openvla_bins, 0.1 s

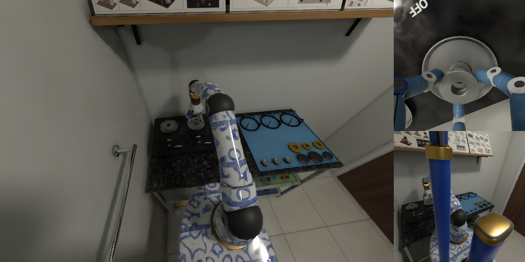R -5 -78 903, 1 64 77, -62 -60 51, 48, tips 0 -32 146, 28 16 146, -28 16 146. Base. Camera 761, 0 -65 -76

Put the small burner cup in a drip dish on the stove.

129 129 130 128 128 128 61 128 128 128 128 128 128 128 128 128 128 128 128
